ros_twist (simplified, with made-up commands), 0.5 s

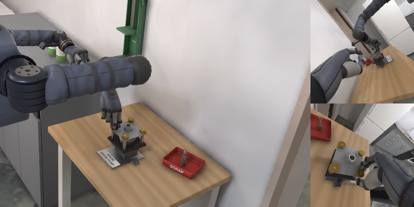R 459 -91 132, 0 0 -100, -35 -94 0, 27, tips 15 26 124, 23 68 125, 7 68 125, -10 40 66, -21 39 60. L 501 222 201, 3 -64 -77, -3 77 -64, 0, tips 32 -78 95, 29 -109 121, 6 -40 64, -10 -38 59, -22 -37 55. Camera -303 -1082 958, 61 62 -50, 76 -64 12

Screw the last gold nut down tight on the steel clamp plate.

right_twist: {linear: {x: 0.000, y: 0.000, z: 0.002}, angular: {x: 0.00, y: 0.00, z: -0.05}}
right_gripper: {position: 0.019}
right_thumb: {thumb_x: 0.000, thumb_y: 0.007, thumb_z: 0.000}
right_index: {index_x: 0.000, index_y: -0.010, index_z: 0.000}
right_middle: {middle_x: 0.000, middle_y: -0.010, middle_z: 0.000}
right_ring: {ring_x: 0.000, ring_y: 0.000, ring_z: 0.000}
right_little: {little_x: 0.000, little_y: 0.000, little_z: 0.000}
left_twist: {linear: {x: 0.000, y: 0.000, z: 0.000}, angular: {x: 0.00, y: 0.00, z: 0.00}}
left_gripper: {position: 0.000}
left_thumb: {thumb_x: 0.000, thumb_y: 0.000, thumb_z: 0.000}
left_index: {index_x: 0.000, index_y: 0.000, index_z: 0.000}
left_middle: {middle_x: 0.000, middle_y: 0.000, middle_z: 0.000}
left_ring: {ring_x: 0.000, ring_y: 0.000, ring_z: 0.000}
left_little: {little_x: 0.000, little_y: 0.000, little_z: 0.000}
